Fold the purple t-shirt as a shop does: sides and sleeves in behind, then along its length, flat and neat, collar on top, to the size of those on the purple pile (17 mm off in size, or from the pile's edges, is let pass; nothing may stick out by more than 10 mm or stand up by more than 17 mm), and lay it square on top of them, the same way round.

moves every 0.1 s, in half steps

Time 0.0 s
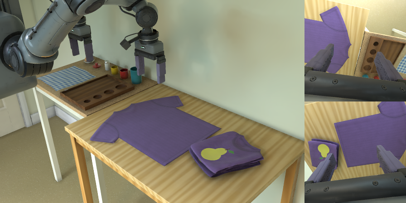C528 R491621518500600500433500574094e456533453 L422618571500600500433500574094e366527620

hold
B500497500
B501488500
B503475500
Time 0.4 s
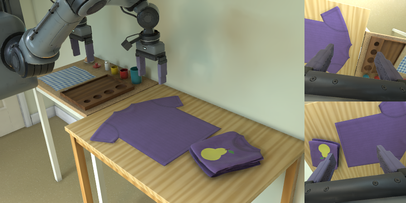C528 R493621516500600500433500574094e458533452 L424618569500600500433500574094e368527618

B504463500
B505454500
B506446499
B507440499
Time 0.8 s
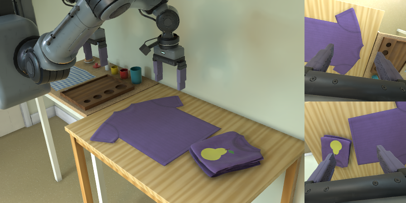C528 R509621502500600500433500574094e472533439 L440618555500600500433500574094e382527606

B507437500
B507437500
B507439500
B506442500
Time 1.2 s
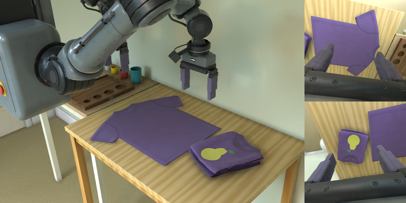C528 R530621483500600500433500574094e493533421 L462618536500600500433500574094e404527587

B506449499
B505458499
B503468500
B502483500
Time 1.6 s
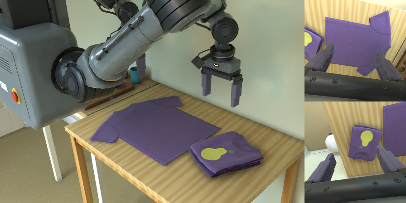C528 R543620471500600500433500574094e508533408 L475618525500600500433500574094e418527574

hold
hold
hold
hold
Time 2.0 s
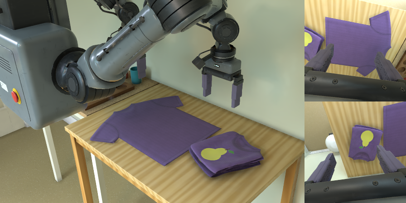C528 R543621472500600500433500574094e509533407 L474618525500600500433500574094e419527574

hold
hold
hold
L498508502500494500500
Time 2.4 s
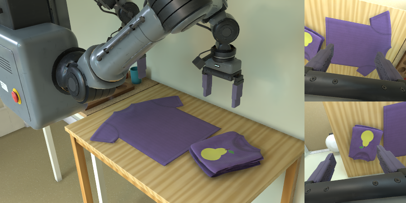C528 R543621472500600500433500574094e509533407 L475618525500600500432500574094e419527574

L494516504500488500494
L492522506500484500500
L492524508500482500489
L490528508500480500500
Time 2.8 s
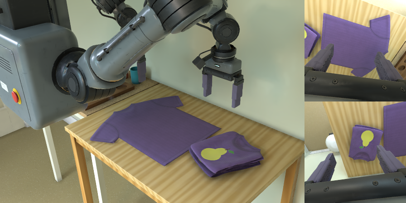C528 R543621472500600500433500574094e509533407 L473623526500600500424500564089e420529576

L488530508500476500483
L484534508500474500500
L484538508500474500494
L480540510500472500500
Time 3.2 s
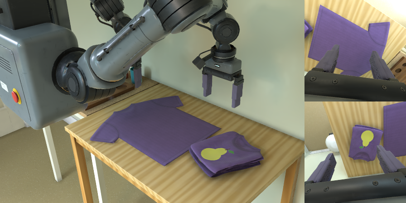C528 R543621472500600500433500574094e509533407 L469631528500600500412500548071e422534580

L478542510500468500493
L476546510500466500500
L474548510500466500493
L472550510500466500500
